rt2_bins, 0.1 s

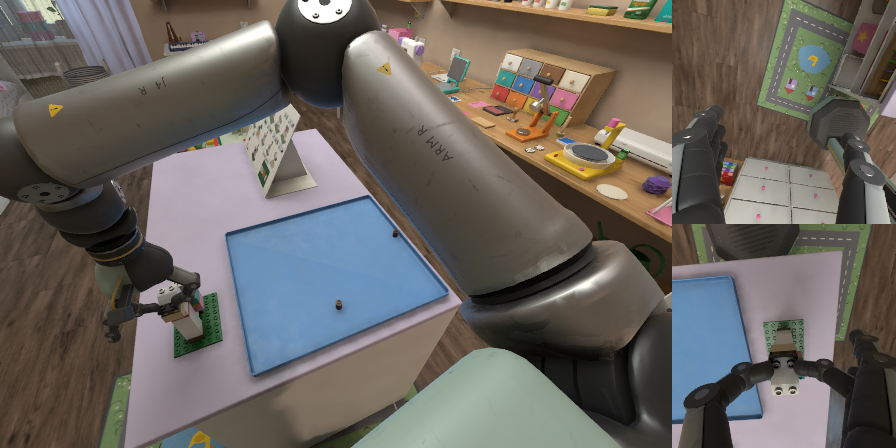R 486 78 163, 0 1 -100, 15 99 1, 19, tips 0 -19 129, 23 78 145, 0 17 130, -23 82 144. L 421 557 251, 0 0 -100, 0 -100 0, 126, tips 0 76 145, 23 -74 147, 0 -74 147, -23 -74 147. Base. Head -32 43. Camera 125 -40 594, 62 -38 -69, -52 -85 0

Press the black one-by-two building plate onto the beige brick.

0 127 128 126 128 128 128 246 128 128 128 128 128 128 128 128 129 128 128 128 128 128 128 128 128 128 0 128 128 128 128 128 128 128 128 128 128 128 128 128 128 128 128 128
